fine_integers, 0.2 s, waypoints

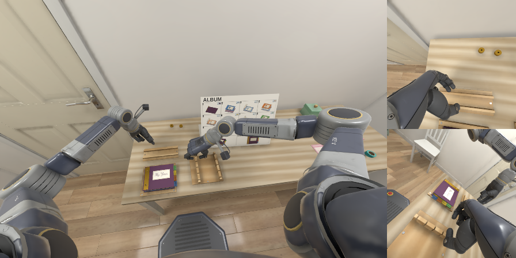R 391 -60 102, 0 1 -100, -1 100 1, 13, tips 17 27 106, 17 67 108, 6 43 74, -10 40 66, -21 39 59. L 533 168 87, -34 -47 -81, -73 -41 55, 36, tips 14 -21 124, 23 -73 125, 6 -72 125, -10 -40 66, -21 -39 60. Base. Camera 110 -11 675, 63 -8 -77, -13 -99 0
39123,-5958,10229,89,-31396,-100,1318,1737,2694,10644,1746,6700,10763,643,4325,7409,-987,3995,6565,-2136,3935,5919,53270,16774,8672,22252,-11855,-1075,3627,1438,-2107,12408,2336,-7251,12537,614,-7217,12503,-981,-4034,6615,-2139,-3899,5973,0,0,0

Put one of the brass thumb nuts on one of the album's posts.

39179,-5917,10161,109,-31377,9,1323,1732,2701,10637,1747,6699,10757,644,4327,7422,-991,3987,6566,-2124,3951,5923,55712,14381,8319,22193,-13790,-945,3621,1453,-2101,12410,2333,-7257,12534,607,-7191,12498,-987,-4047,6560,-2082,-3902,5911,-5,2,-2
